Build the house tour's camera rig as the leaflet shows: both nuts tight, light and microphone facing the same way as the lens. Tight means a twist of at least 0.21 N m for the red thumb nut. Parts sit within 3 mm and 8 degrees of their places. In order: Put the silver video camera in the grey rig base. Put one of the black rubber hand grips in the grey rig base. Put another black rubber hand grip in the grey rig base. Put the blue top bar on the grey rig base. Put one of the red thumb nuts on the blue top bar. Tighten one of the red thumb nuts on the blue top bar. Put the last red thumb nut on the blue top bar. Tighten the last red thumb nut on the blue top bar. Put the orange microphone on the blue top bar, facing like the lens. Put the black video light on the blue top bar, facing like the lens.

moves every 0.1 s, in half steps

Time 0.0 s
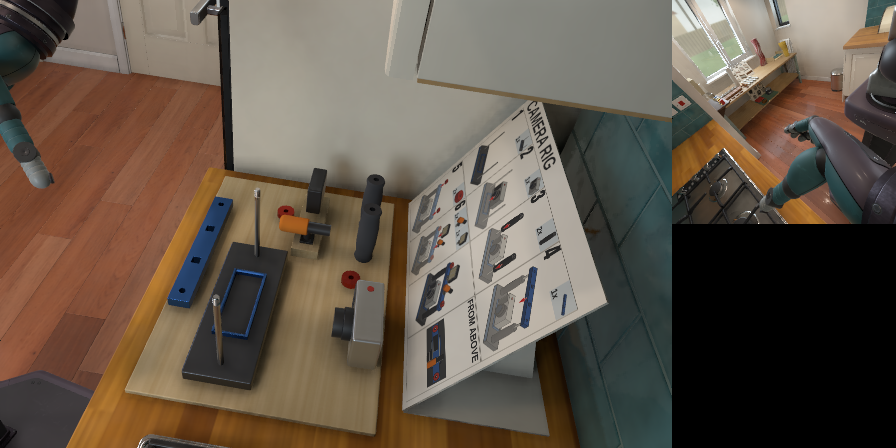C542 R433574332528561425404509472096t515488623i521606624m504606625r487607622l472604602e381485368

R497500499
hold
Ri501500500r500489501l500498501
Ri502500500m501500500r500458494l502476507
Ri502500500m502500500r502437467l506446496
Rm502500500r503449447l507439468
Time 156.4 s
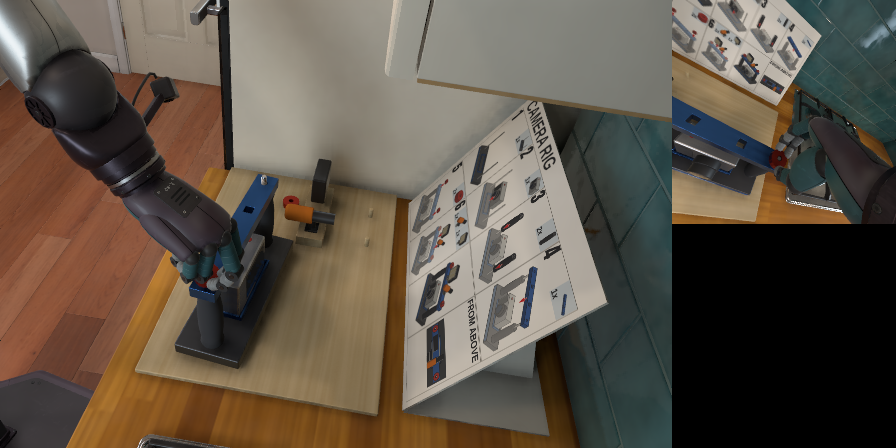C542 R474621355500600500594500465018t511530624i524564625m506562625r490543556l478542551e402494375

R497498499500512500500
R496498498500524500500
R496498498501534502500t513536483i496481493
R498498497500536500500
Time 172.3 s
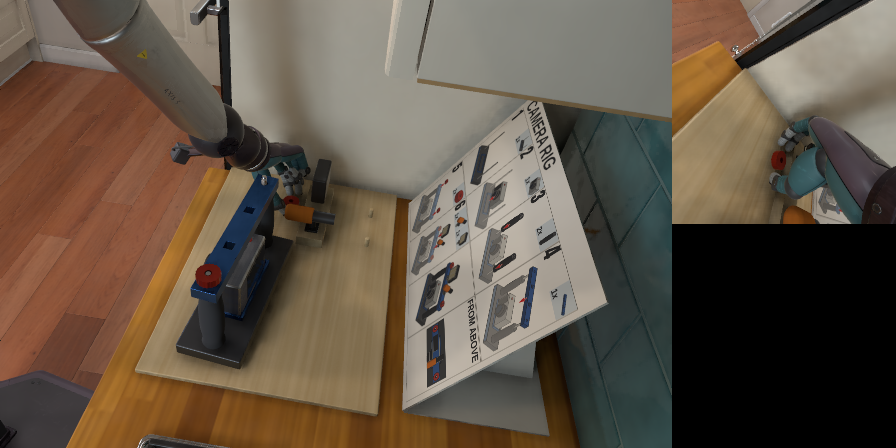C542 R495656431542590490524500597041t514519624i524576625m506575625r490541566l479539559e438534371

hold
Rt500511500i500487500m500489500
Rt500499500i500492499m500498499
Rt500502499i500498499m500497499
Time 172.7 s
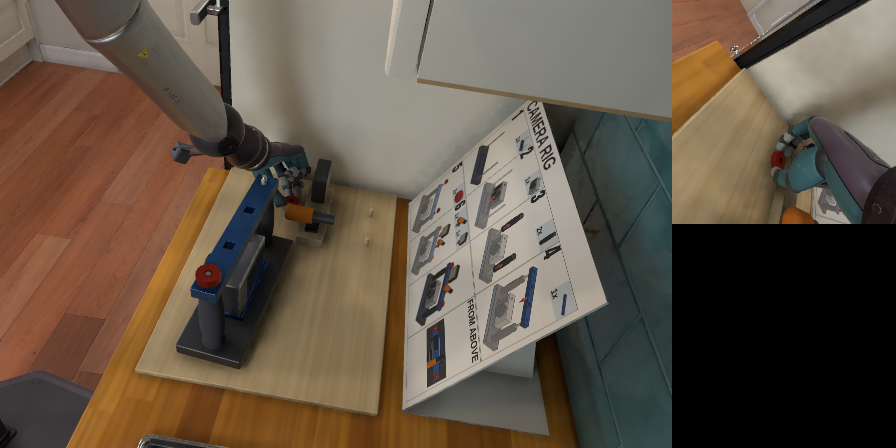C542 R495655431543590490524500597024t515526625i524566626m506565626r490541566l479539559e438534371

Rt501510497i499496498m500493497r500500498l500501499
Rt502518495i499494498m500491497r500500497l501500497
Rt502519494i499492498m500489496l501500497
Rr500500497l501500497
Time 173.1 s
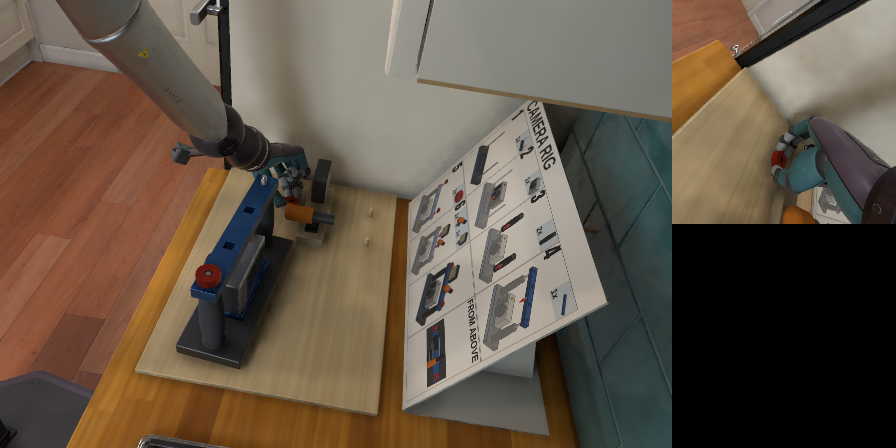C542 R495656431543590489524500597021t516529623i523565625m506565625r490540563l479539557e438534371

Rt501517495r500500497
Rl500500498
Rr500500497l500500498
hold
Rr500500497l500501498
hold
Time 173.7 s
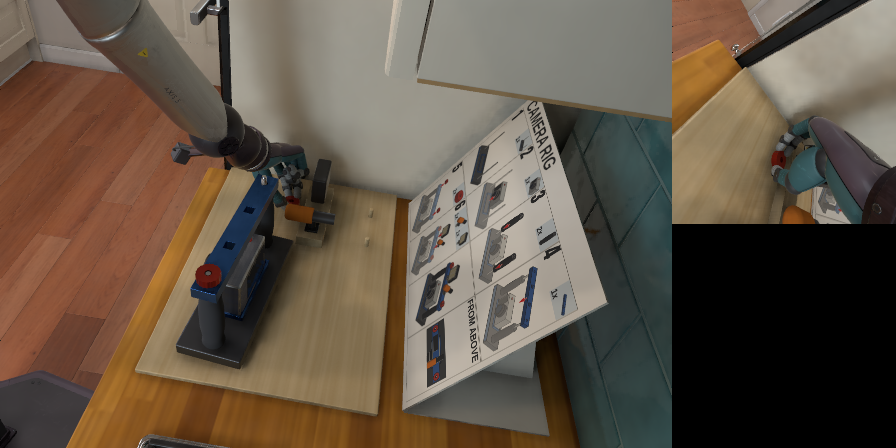C542 R495656431543590489524500597021t516529624i524565625m506565625r491540559l479540553e438534371

R497498495
R497486495r499501498l500501499
R497472495
R495458496
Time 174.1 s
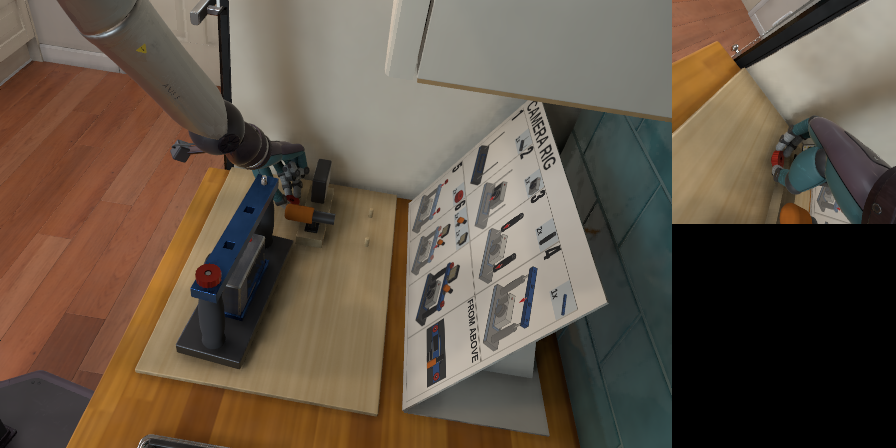C542 R495654431542590489524501597019t515530623i524565625m507564625r490541557l478541552e438533371

R493436490500504500500t501514496r500502499l500501499
R490410478500508500500t501511497i499495499m499491497
R486390466500510500500
R483376458500512500500
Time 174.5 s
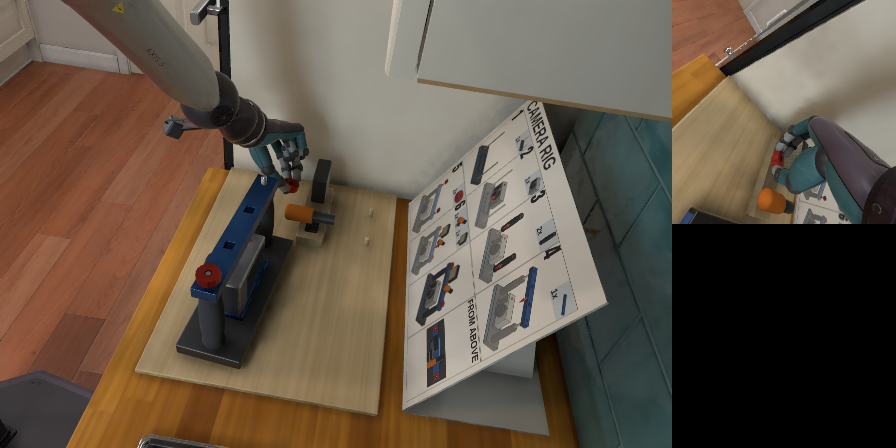C542 R494641428542590487528501596020t515530623i524565625m506564626r490543556l478542551e432523369

R481372455500512500500
R481368455500512500500t501513497i499493498
R479376449500514500500t502515496m500490496
R477386443498514501500t502517495i499492498m500490495
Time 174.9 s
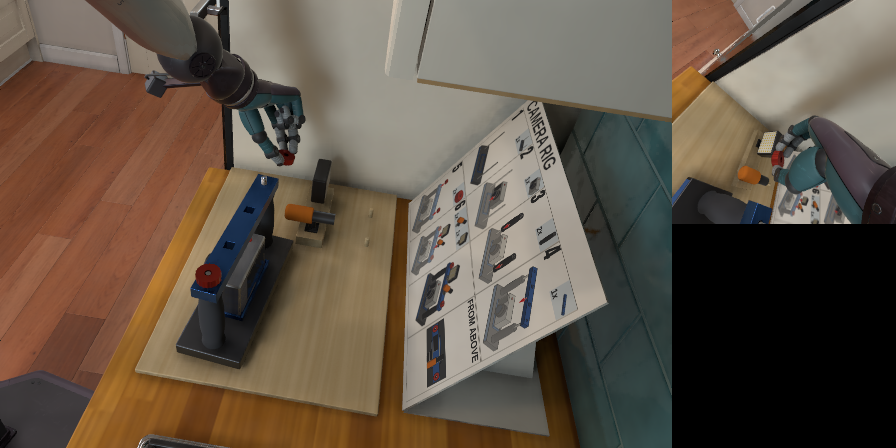C542 R491622421541590485534500594019t515530624i524565625m506564626r490543556l478542551e421509364

R471408427498518501500i499491498m500489495
R467438411498524501500
R466472409500526500500
R473502426500520500500t501512497i499495498m499492496
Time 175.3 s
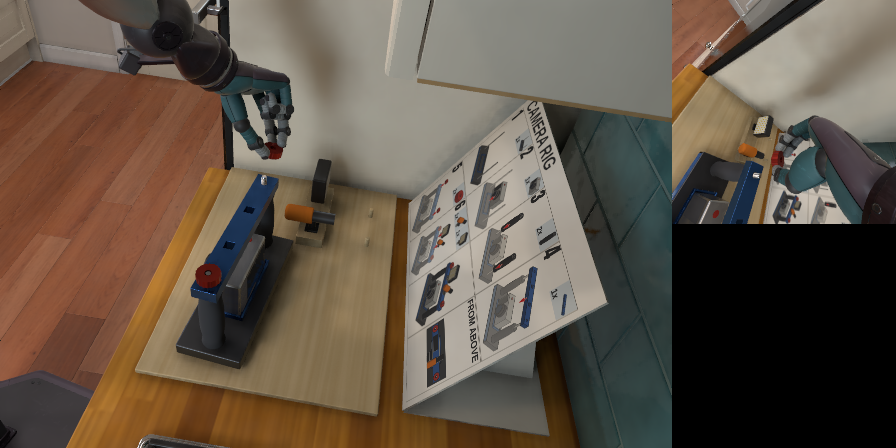C542 R487612408539590480545501589019t515530624i524565626m506564626r490543556l478542551e409499360

R481516452500514500500
R489518474
hold
hold
